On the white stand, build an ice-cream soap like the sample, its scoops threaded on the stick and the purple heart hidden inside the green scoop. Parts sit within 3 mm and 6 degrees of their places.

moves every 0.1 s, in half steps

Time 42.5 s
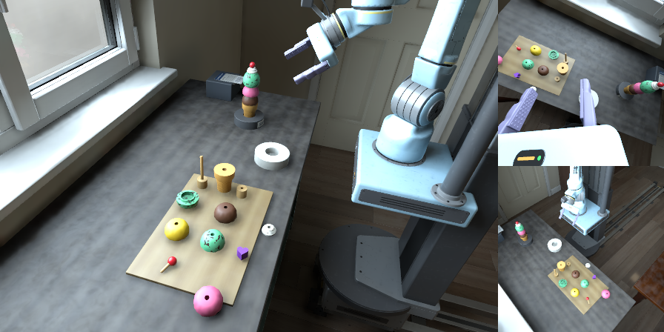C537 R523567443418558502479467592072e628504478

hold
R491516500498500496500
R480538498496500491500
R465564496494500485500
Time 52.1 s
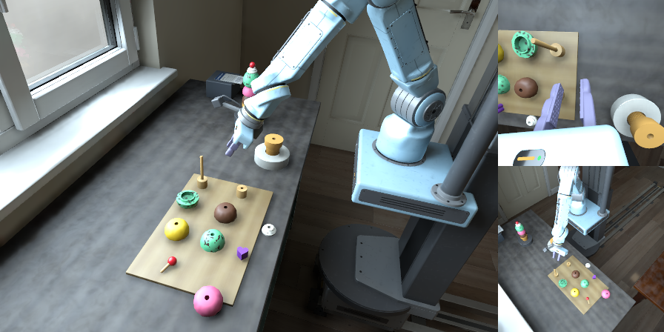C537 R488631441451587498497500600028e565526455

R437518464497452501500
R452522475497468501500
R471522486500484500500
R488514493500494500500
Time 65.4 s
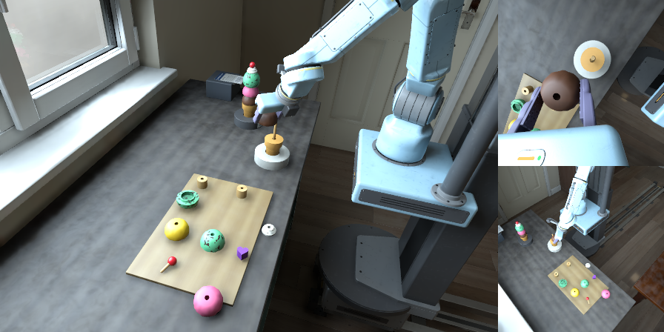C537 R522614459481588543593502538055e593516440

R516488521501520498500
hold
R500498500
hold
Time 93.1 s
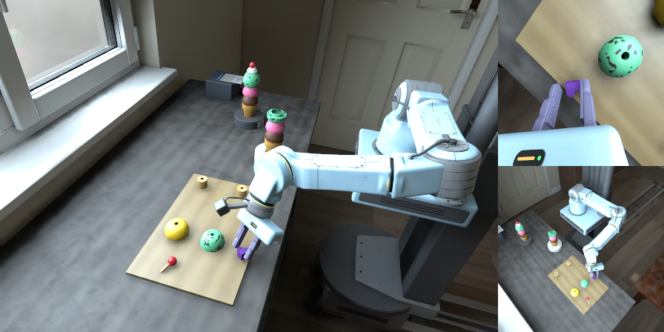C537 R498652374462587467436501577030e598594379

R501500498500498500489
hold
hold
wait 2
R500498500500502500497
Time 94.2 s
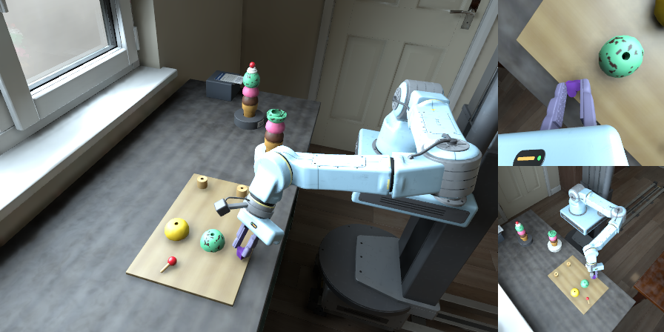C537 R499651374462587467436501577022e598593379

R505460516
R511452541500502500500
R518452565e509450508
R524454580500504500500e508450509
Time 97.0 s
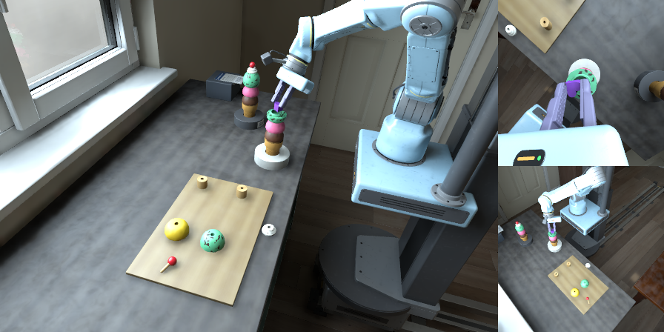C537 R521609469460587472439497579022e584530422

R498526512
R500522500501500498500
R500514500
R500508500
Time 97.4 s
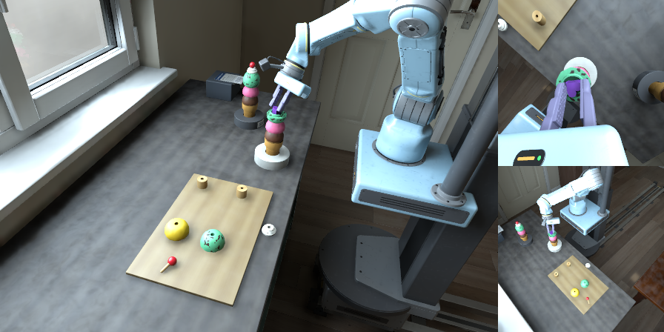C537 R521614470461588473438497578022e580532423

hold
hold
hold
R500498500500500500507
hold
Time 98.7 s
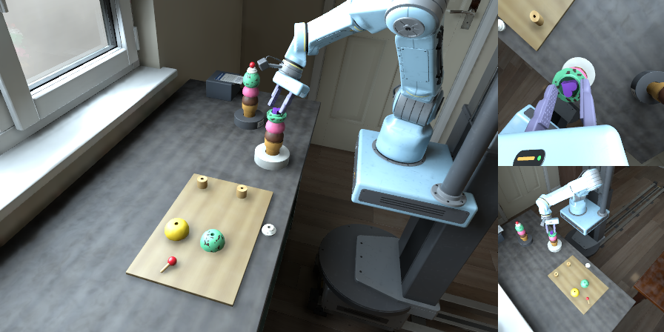C537 R520613472461588473438497578037e579532424

R509474505
R513454505500500500504
R501464478499502502500
R480492443499502502505e518522455
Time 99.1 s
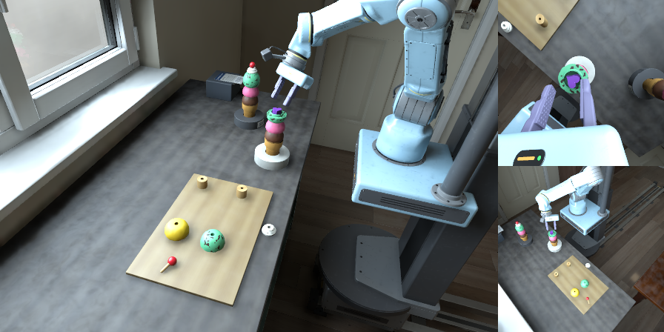C537 R521607471460588472439497579041e585529424

R468514422e507542439
R465528420498502499504e501550438
R462534417497502501500e500556440
R460536413497502501504
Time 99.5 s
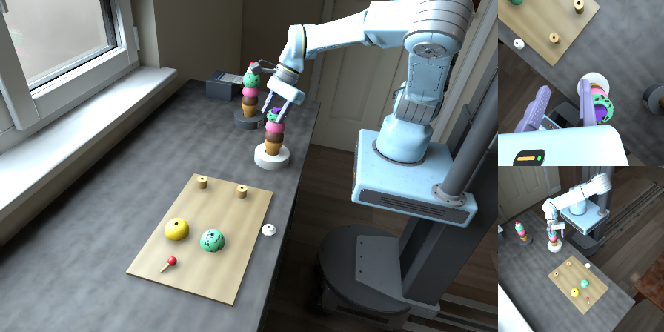C537 R513612453460587472440498580048e585539410

R460536413497502501500
R461536416497502501504
R461536416
R462536414497502501504
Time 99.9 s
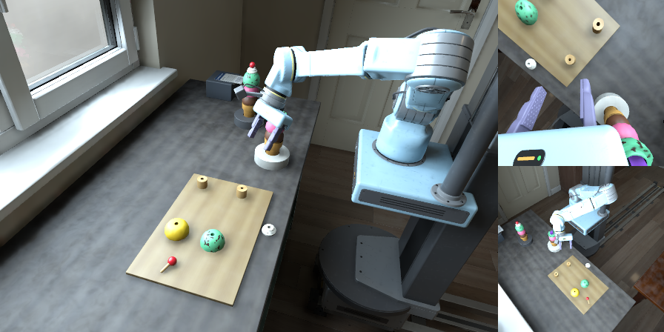C537 R504620434460587472441499581056e586552399

R462538414e504568456
R461538416499502502504e502570460
R462536414499502502500e500564468
R463534415496502502504e500560472
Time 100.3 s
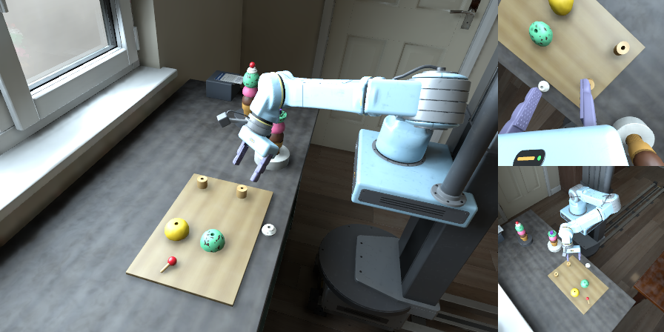C537 R495628415459587472443500582064e586567390

R461538416e498562476
R460540417497502501503e492562482
R461542423e490562485
R463544431
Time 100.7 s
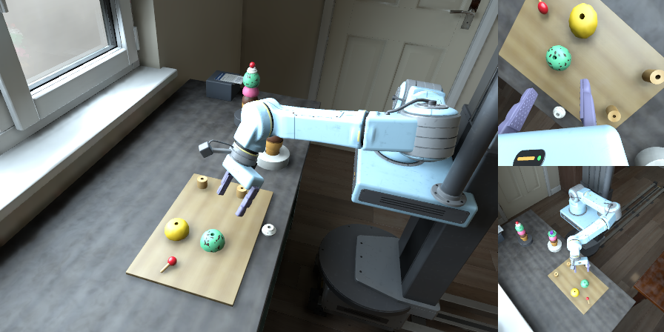C537 R487637397458586471444501583072e585581386

R470542451499500502500
R480534475
R489518491
hold
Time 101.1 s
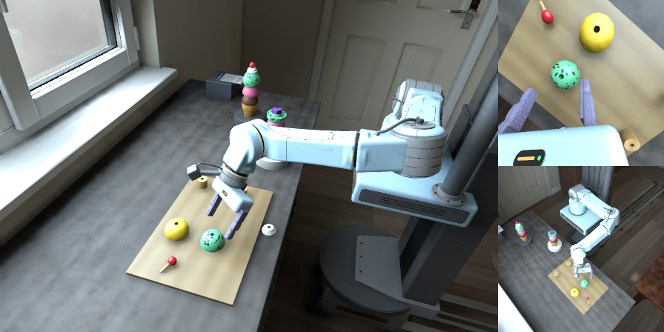C537 R482644390458586471444501583072e582588385

hold
hold
hold
R493516496
R486534492
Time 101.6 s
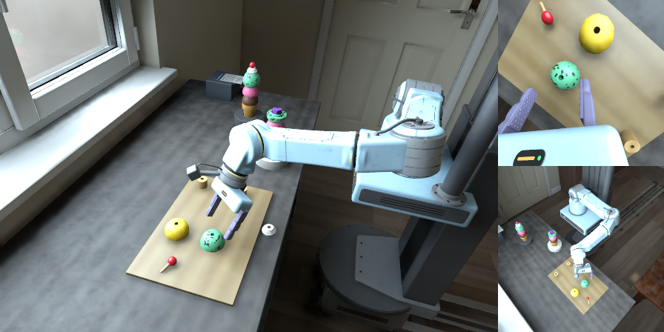C537 R481645389457585470444501583072e582589385

R483544490e486540501
R485542489500500500492
R494532485
R502518485
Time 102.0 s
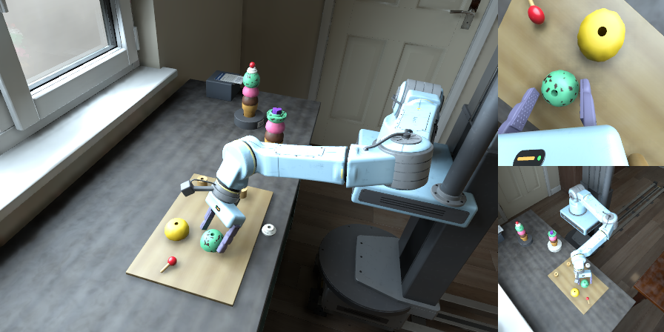C537 R478654387457586470444501583064e579596386

R501508489
hold
hold
R502500501500500500489
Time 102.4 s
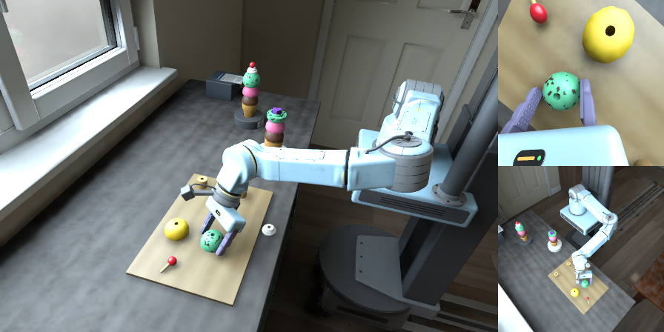C537 R479655386457585470444501583064e580597385

hold
hold
hold
hold
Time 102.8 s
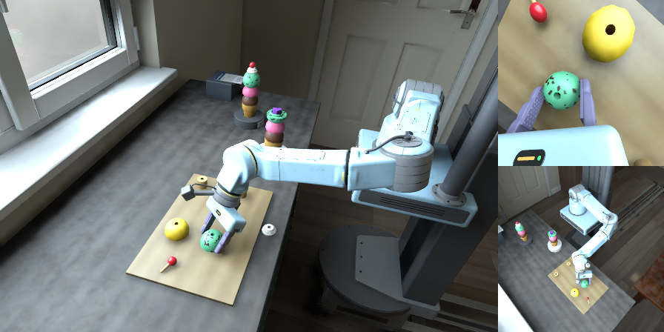C537 R479655386457585470444501583057e580597385

R500500500500500500494
hold
hold
R505478507
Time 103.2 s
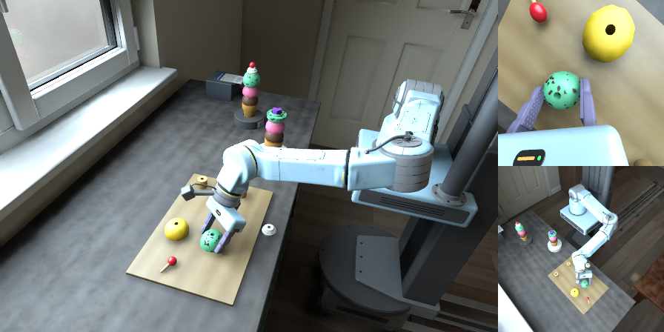C537 R479654386457586470444501583057e580597385

R511454520
R526444543e517454498
R538448563
R547448575
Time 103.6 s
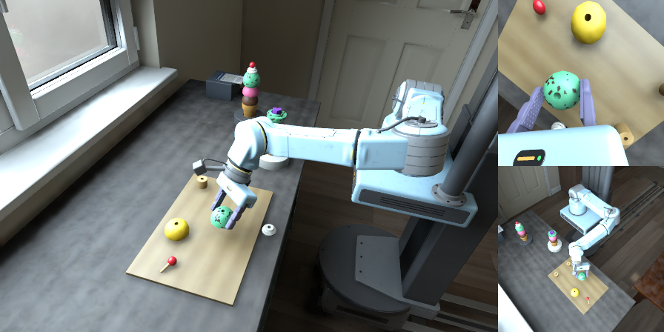C537 R486643396457585470444501583057e583587385

R550448581500502500500
R551448584e518432513
R551450584e513434517
R553450585e512430523
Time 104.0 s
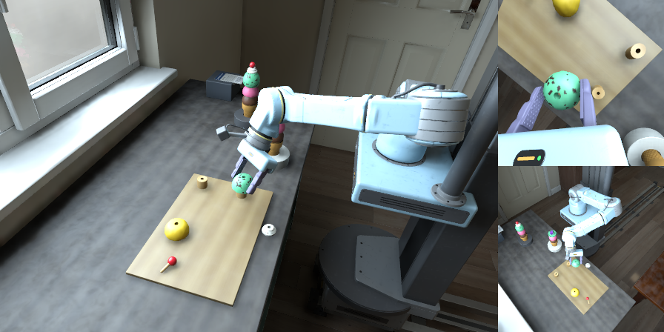C537 R497632414457585470444501583057e587572388

R553448585e508426530
R553448585
R551450584
R551450584
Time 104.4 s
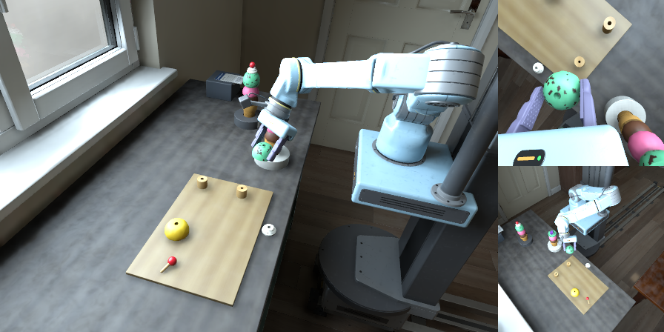C537 R509621433457585470444501583057e590555395

R553448585
R553448585e513428551
R550452581
R540462564
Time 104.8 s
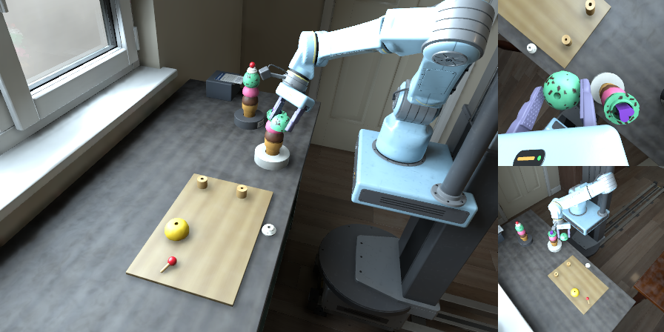C537 R520610450457585470444501583057e592539406

R528472548
R514486524
R504496509
hold
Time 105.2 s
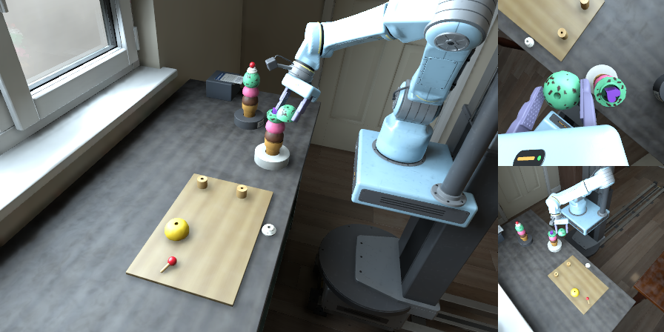C537 R523608455457585470444501583057e594534411

hold
R492500523502498501500
R486502545502496501500
R483504562502494501500
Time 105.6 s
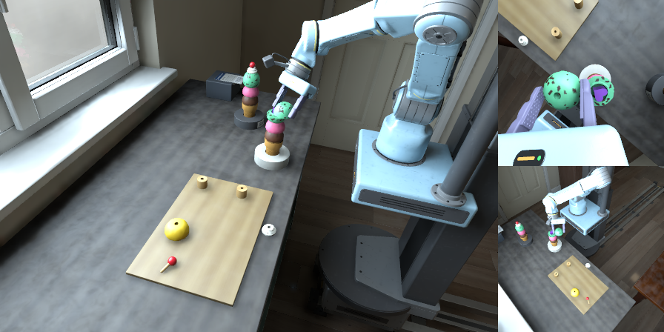C537 R521608461457585470442500582057e590532415

R484506565503494502500
R484512557503494502500
R487518548503494502500
R492522526
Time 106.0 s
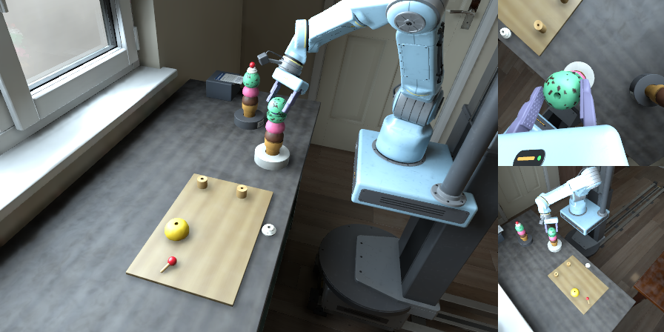C537 R518611473457585470439497579057e580530426

R498526508
R500524500
R501516503
R502508501
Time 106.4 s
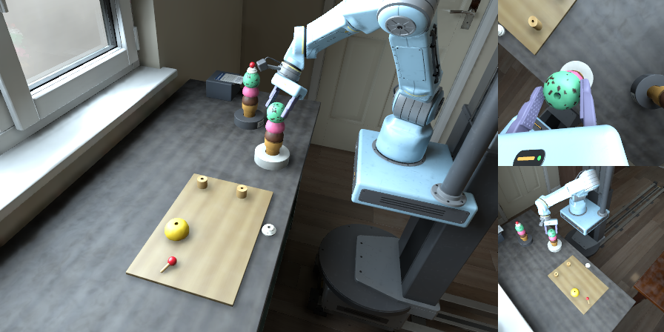C537 R518615473457585470439497579057e576532426

R500504500
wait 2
R500502500
R500500500502500501510
R500500500502500501507
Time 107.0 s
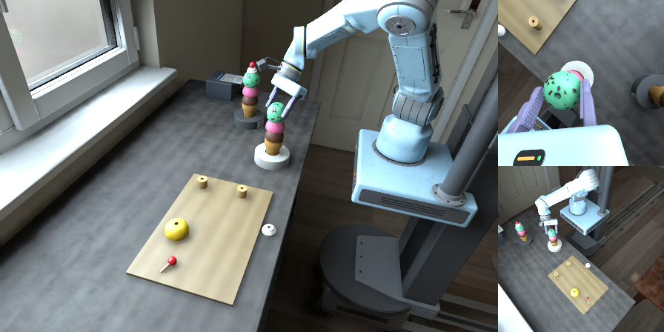C537 R518615473457585470439498579057e576532427

hold
hold
R499500502500500500508
R495498504
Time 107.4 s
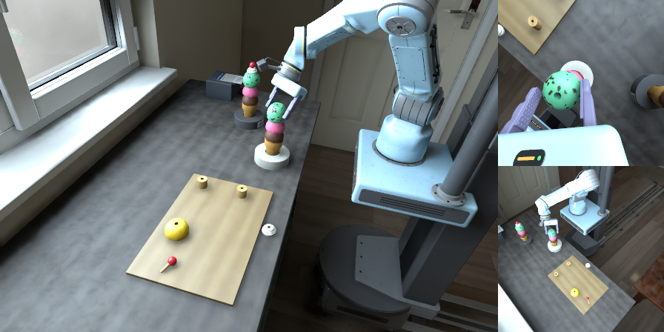C537 R518616473457585470439497579064e576532426

R493496508
hold
R498500503
hold
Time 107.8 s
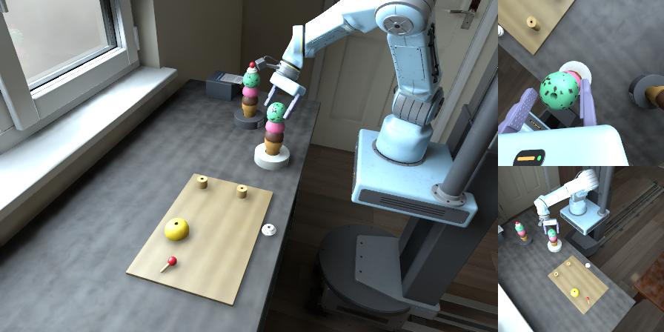C537 R517615474457585470439497579072e575532427

hold
hold
hold
R509474505e517488503
R518452505500502500497
